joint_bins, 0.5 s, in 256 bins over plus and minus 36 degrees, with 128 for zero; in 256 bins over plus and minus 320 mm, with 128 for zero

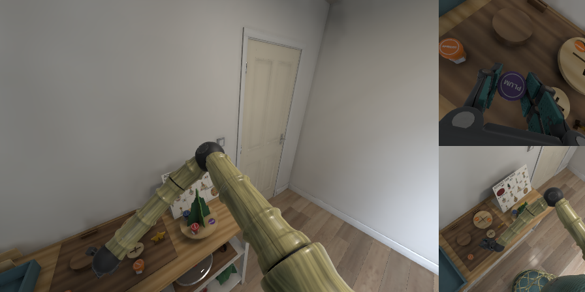R joints 101 6 54 107 -137 -48 -82, 695 213 99, 52 30 -80, 50 -86 0, 42. Torso joints 804. Camera 132 -44 828, 81 -43 -40, -47 -88 0

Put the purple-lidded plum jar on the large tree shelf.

130 128 129 129 131 128 127 71 128
